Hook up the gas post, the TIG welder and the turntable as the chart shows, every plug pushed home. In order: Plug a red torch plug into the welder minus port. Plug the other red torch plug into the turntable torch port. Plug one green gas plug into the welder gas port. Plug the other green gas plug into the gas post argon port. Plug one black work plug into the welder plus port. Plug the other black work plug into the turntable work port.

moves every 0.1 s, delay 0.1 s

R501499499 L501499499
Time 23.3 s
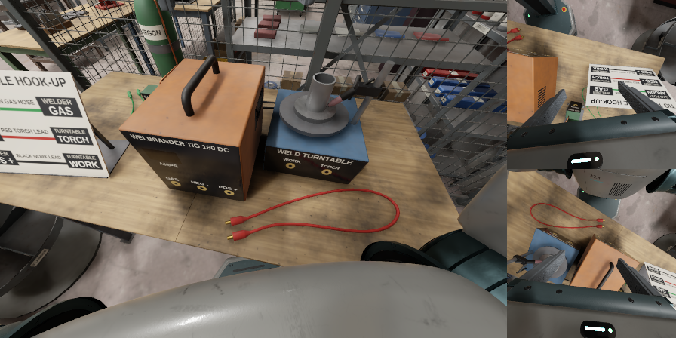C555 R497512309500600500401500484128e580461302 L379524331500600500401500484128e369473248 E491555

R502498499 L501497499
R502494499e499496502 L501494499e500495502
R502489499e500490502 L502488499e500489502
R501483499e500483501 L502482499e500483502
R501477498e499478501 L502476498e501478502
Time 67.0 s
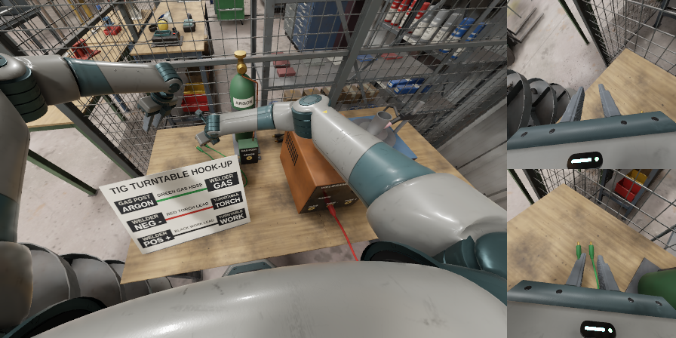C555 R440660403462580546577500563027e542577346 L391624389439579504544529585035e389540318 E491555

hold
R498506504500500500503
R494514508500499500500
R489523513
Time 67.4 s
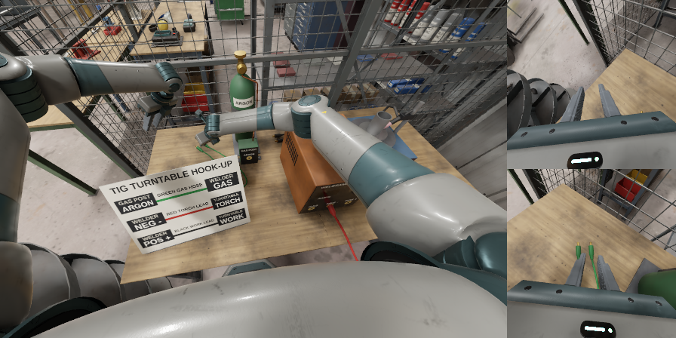C555 R439661404462580546577500563030e541577346 L391623389439579504544529585035e389540318 E491555

R487527515501499500500
R488525515
R490521512
R493514508
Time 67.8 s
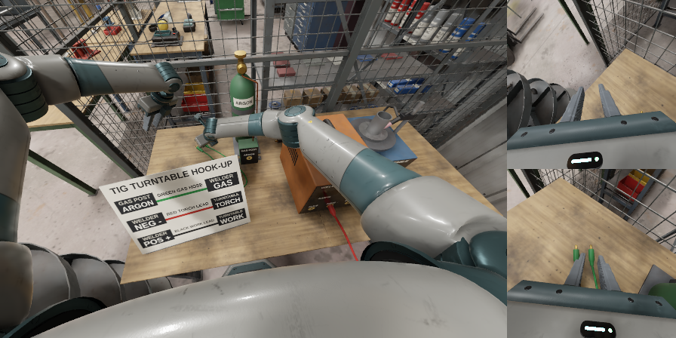C555 R435670409462580546576500565030e533583343 L391624389439579504544529585035e389540318 E491555

R496509505
R499505503
hold
hold
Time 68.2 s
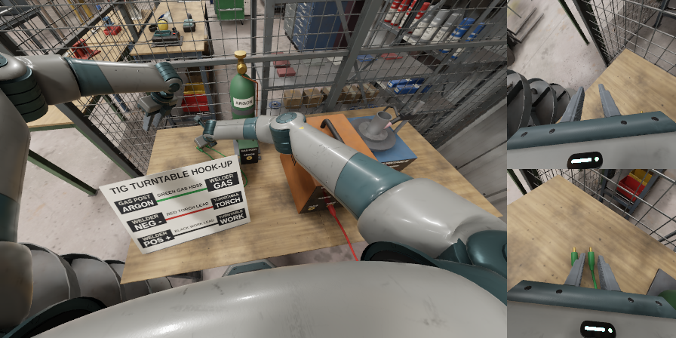C555 R433674411462580546576499565030e527586340 L391624389439579504544529585035e389540318 E491555

hold
R501499498500500501470
hold
hold
hold
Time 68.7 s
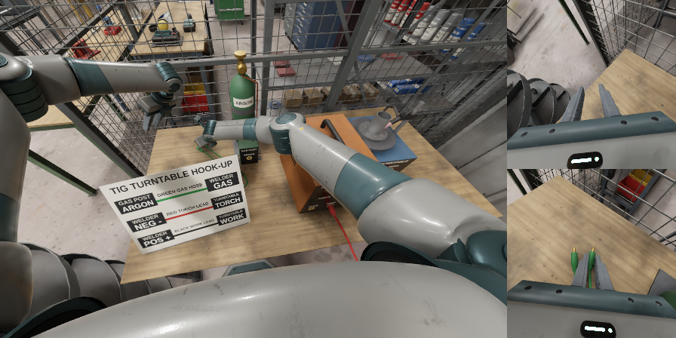C555 R433674411461580546576500565015e527587340 L391624389439579504544529585035e389540318 E491555

R502496498
R504487496 L501500499
R507474492e515482511 L500502499501501500500
R511458484502500502500 L497511498502502498500
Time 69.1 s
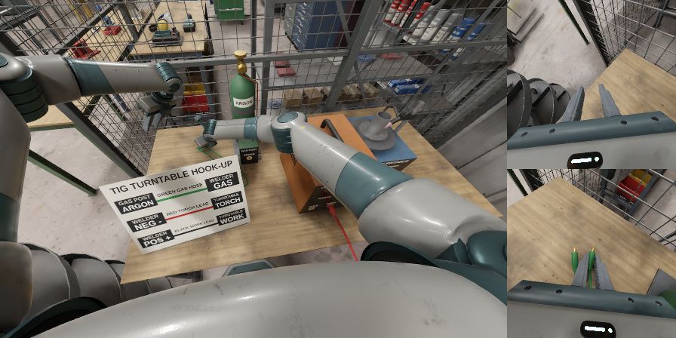C555 R433672411461580546577500564015e528586340 L391624389439579504544529585035e389540318 E491555

R515447476504500503500 L494522498504504496500
R519441472505499505500 L493530497505505494500
R521438472505499505500 L494532497505505494500
R524438475504500504500 L497532498505505494500
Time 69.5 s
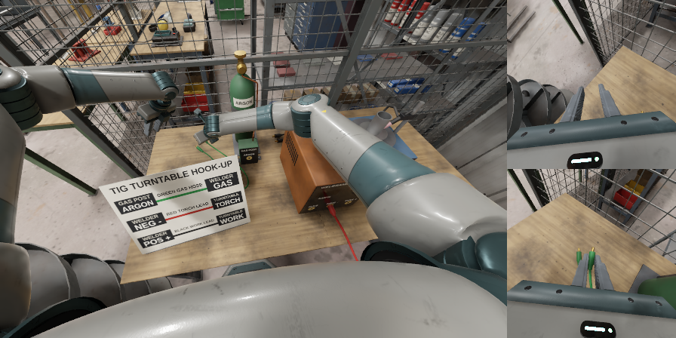C555 R438655404458576550576500565015e541576346 L389631389443582510549523584035e384543316 E491555

R525437479503500503500 L500532499505505495500
R525436486 L505532499505505495500e494516497
R524435492 L511533500505505496500
R521434500498500499500 L519532501505505497500
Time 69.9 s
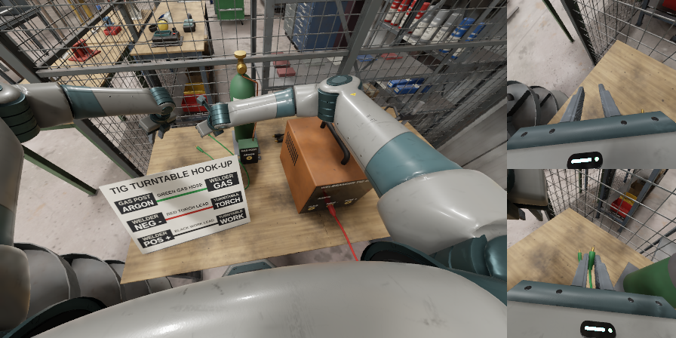C555 R446635398455572553576500565015e557566350 L389643389449584518554515583035e379549313 E491555

R517434506497500498500 L526531503506505498500
R510435514496499497500 L536528505506505498500
R503438520495499497500 L546526507506505498500
R493443526495500497500 L556521508506505498500
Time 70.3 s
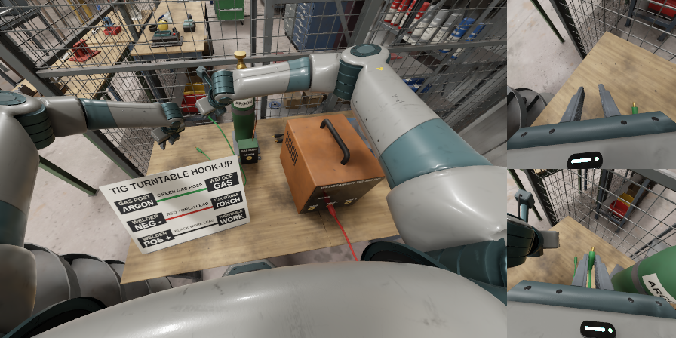C555 R451613400457575550576500565014e563550351 L398654391453584526559509580035e381555314 E491555

R485448529496500497500 L563517509506505499500e536517519
R477456530497500497500 L566510511505504499500e541514520
R473463528498500498500 L566506511504503499500e546512521
R474471524 L559502510503502499500
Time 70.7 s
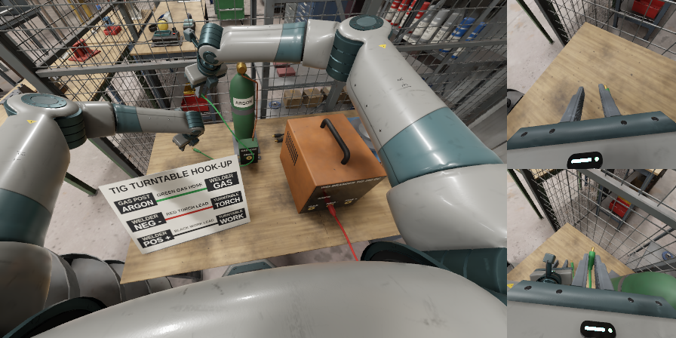C555 R445596411460579546576501565014e555538351 L418659394455583533563503577035e392560320 E491555

R477480518 L549500508502502499500
R486487511 L531499504
L516499501501501499500
hold
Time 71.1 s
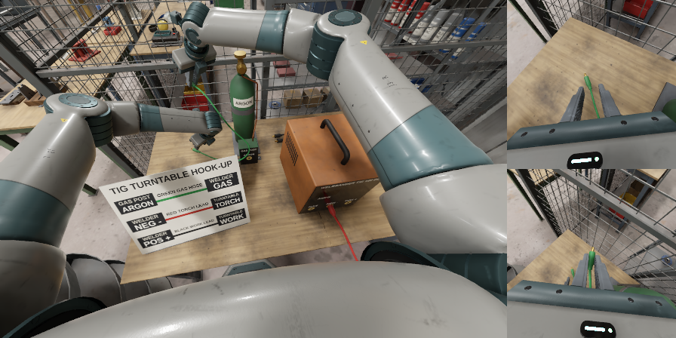C555 R438590417460580545576501565014e543535349 L433660397457583536565501576035e404563325 E491555

hold
R501499499
hold
L496503500500498500500
L489510502501494501500
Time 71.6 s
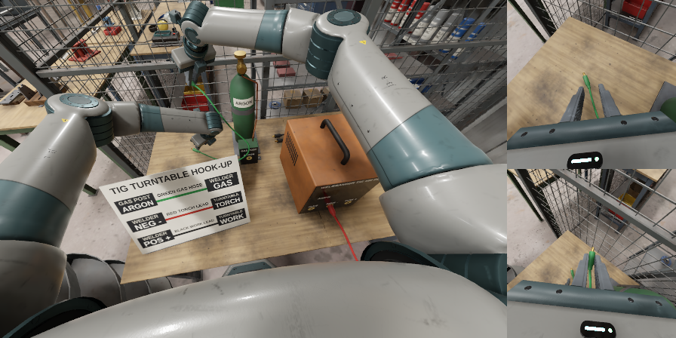C555 R438590417460579546576501565014e542535349 L434660397458583536565500576035e404563325 E491555

L482518504501490501500
L477524506501489502500
L477526507501491501500
L481524507501494501500
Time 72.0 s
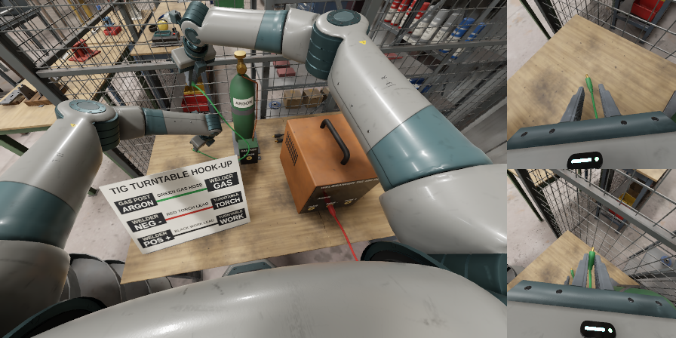C555 R438590417460579546576501565014e542535349 L429665398454582533558500582035e406568325 E491555

L486519506
L491513504
L495508502
L498504501
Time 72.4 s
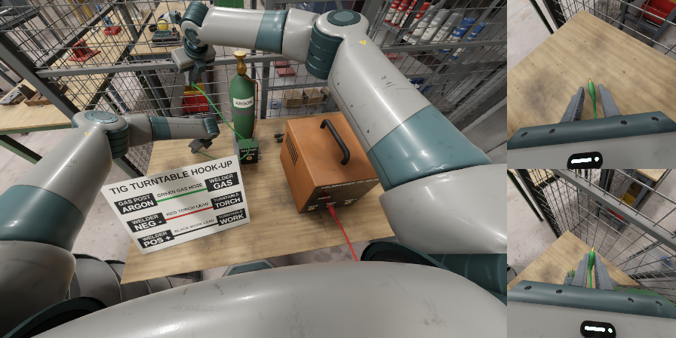C555 R438590417460579546576501565014e542535349 L423673401451582531553500585035e408574324 E491555

L499501500
hold
hold
L500499499500500500465
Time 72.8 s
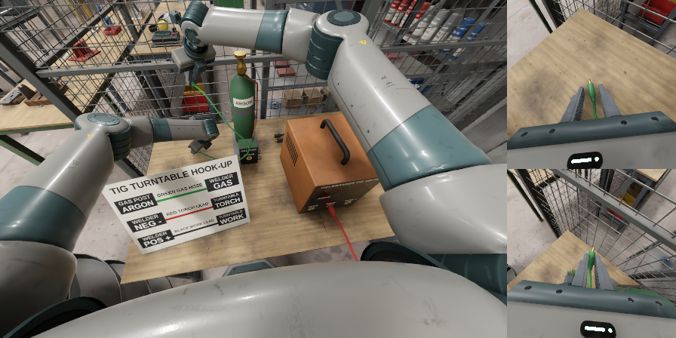C555 R438590417460579546576501565014e542535349 L422674401451582531554500584035e408575324 E491555

hold
hold
hold
L502493498
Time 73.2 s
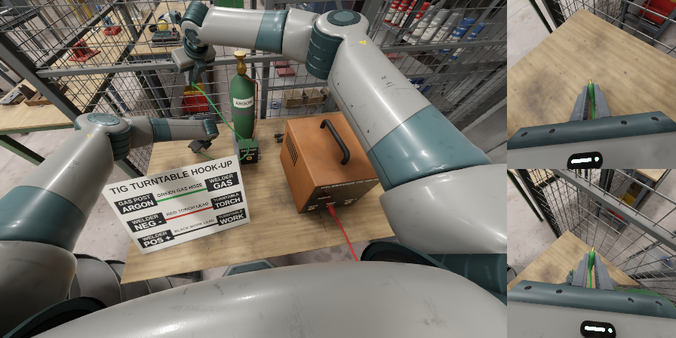C555 R438590417460579546576501565014e542535349 L422674401451582531554500584015e408575324 E491555

R501498498 L505482496
R505488493500500499500 L506471495e496481503
R513472483 L506466496e497477504
R521456474499501498500 L502463498
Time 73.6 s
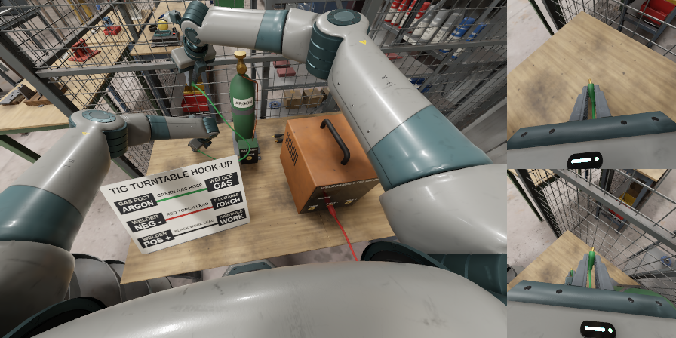C555 R438590417460580546576501565014e543535349 L423670401451582531554500584014e407572324 E491555

R526448469499501497500 L499459501
R528446467 L495454505
R527446466499501497500 L492451508500500500500
R527446466498501497500e522463490 L490448512501500500500
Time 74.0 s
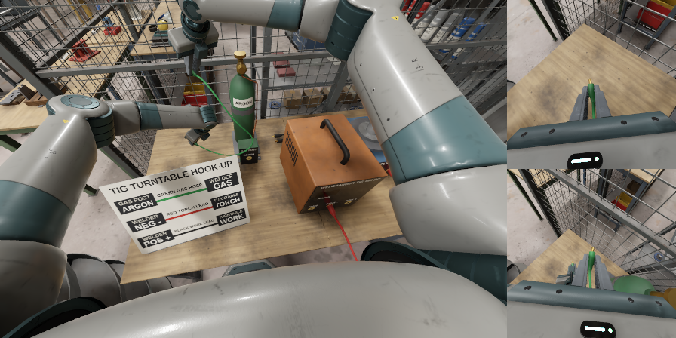C555 R446574408463580546577499564014e551524348 L423657401451582531554500584014e404563325 E491555

R528446466498501496500 L489445514
R530447465498501495500 L489442516501500501500
R531448464498501495500e510477492 L489440519501501501500e500469500
R532448464498502494500e516465484 L488439520e502468500
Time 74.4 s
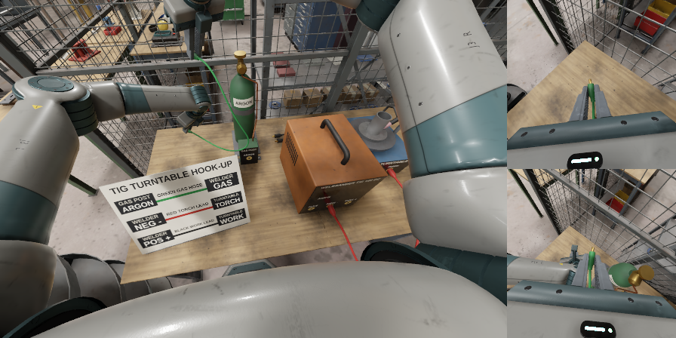C555 R455556397466582546577497563014e560511344 L420639406451581532554499584014e400552324 E491555

R533449464497502494500e514462481 L489437522501501500500
R532448464497502493500 L490437521
R531449463496502493500 L491436519
R526452466497502493500 L491442516
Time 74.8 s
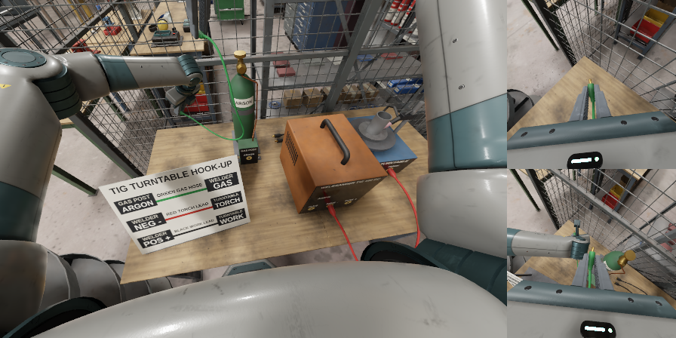C555 R465539386472585545579493561014e566498338 L415618414451581533555499584014e400541324 E491555

R521459472497502494500 L491450512
R514470480 L493465507
R507483489 L496480503501501500500
hold
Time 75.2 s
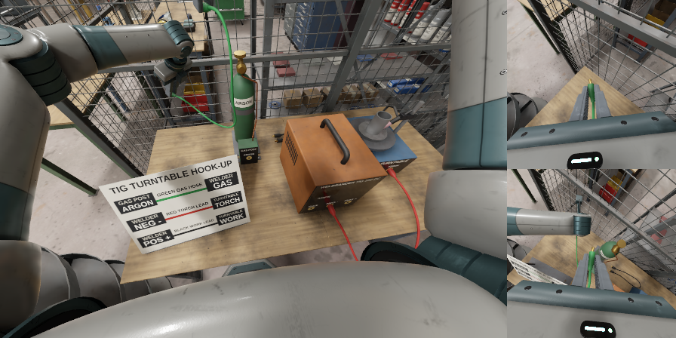C555 R473525376479588543579490560014e567489333 L412601419452581533555499584014e401533324 E491555

hold
hold
hold
hold
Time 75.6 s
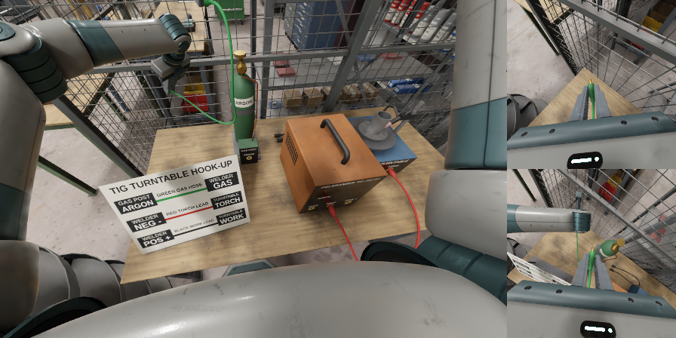C555 R474523375480588542579490560014e567489332 L412599419452581534555498583014e401532323 E491555

hold
L500499498
R500499497
hold
L500499498
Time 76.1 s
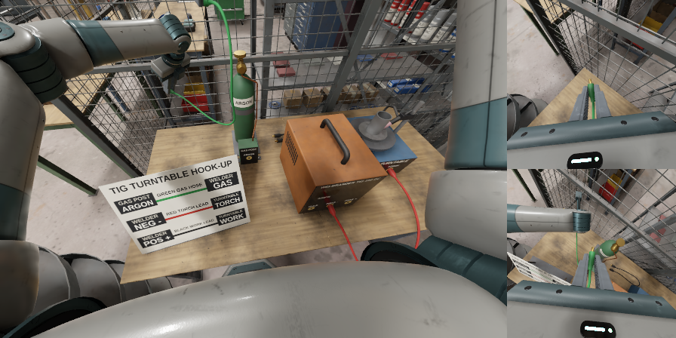C555 R473523375480588542579490560014e567488332 L412599419452581534555498583014e401532323 E491555

R501498498
hold
hold
hold
hold
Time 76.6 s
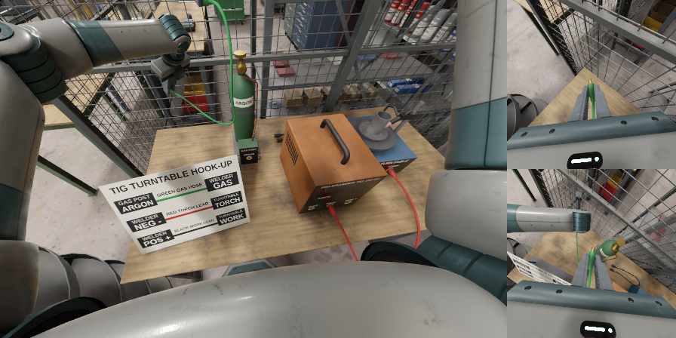C555 R473523375480588542579490560014e567488332 L412599419452581534555498583014e400532323 E491555

B496498499
B488493496
B478487493
B468481490
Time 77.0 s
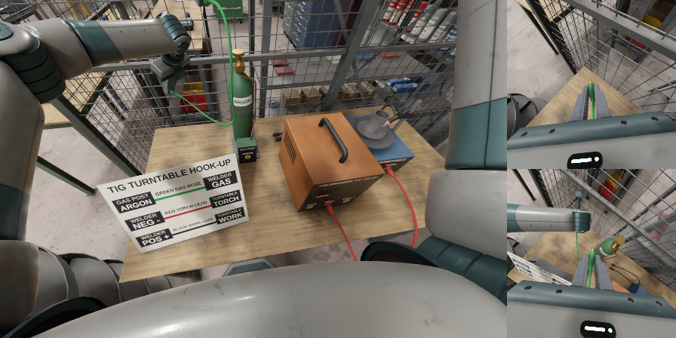C555 R474524374480589542579490560014e568488331 L412600418452581534555498583014e401532322 E491555

B459476487
B452472484
B447469483
B444468482
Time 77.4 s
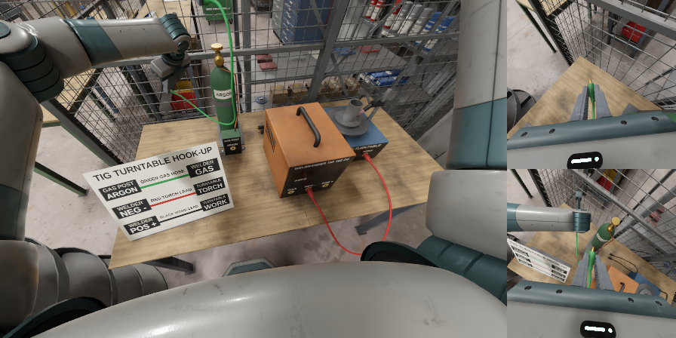C555 R474523374480588542579490560014e565488334 L412599418452581534555498583014e397532324 E491555

B443468482
B444468482
B447469483
B452472484
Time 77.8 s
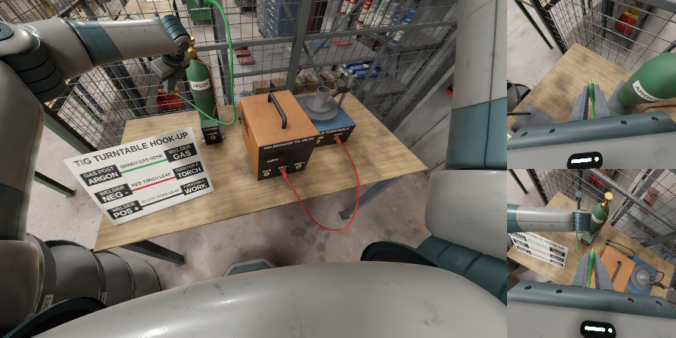C555 R473523375480588542579490560014e564488335 L412599419452581534555498583014e397532325 E491555

B458476486
B466480488
R496501501500500499500 B475485492
B485491495
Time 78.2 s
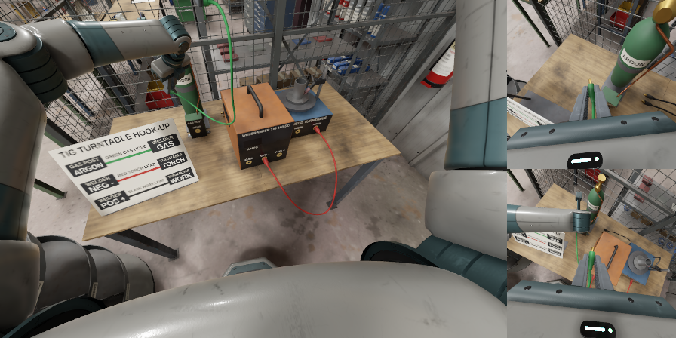C555 R473523375479588542579490560014e565489335 L411599419452581534555498583014e398533325 E491555

hold
R497500500
hold
hold
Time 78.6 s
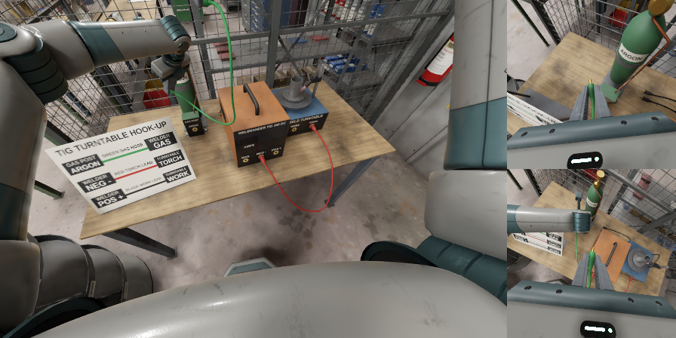C555 R473524376480588542579489560014e567489332 L412600419452581534555498583014e401533323 E491555

hold
hold
hold
hold
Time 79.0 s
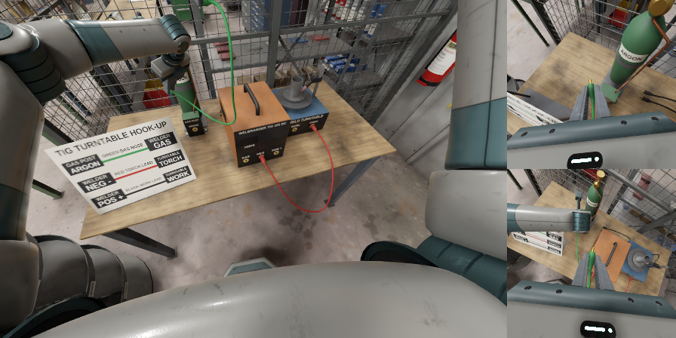C555 R474523375480588542579489560014e567488332 L412599419452581534555498583014e400532323 E491555

hold
hold
hold
hold
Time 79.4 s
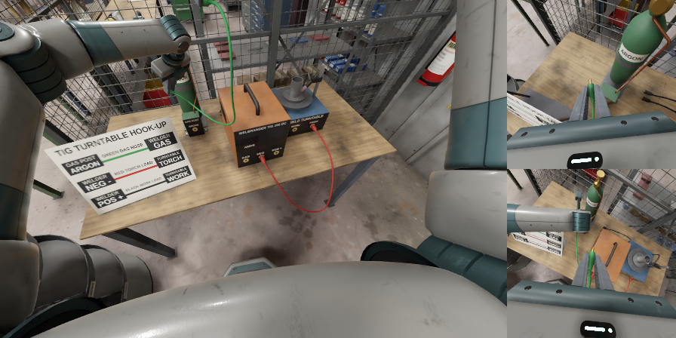C555 R473523375480588542579489560014e567488332 L412600419452581534555498583014e401532323 E491555

hold
hold
hold
R500512495500501500500 L502504498500502500500
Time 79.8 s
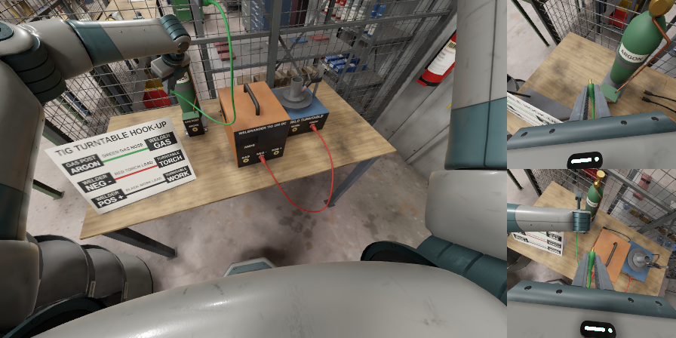C555 R473523375480588542579489560014e567488332 L412599419452581534555498583014e400532323 E491555

R500526491 L503509497499503501500
R501544485500503500500 L504515496498506501500
R501556481500503500500e507520512 L505519495498507501500
R502564480499504500500e505522513 L506522495497508501500
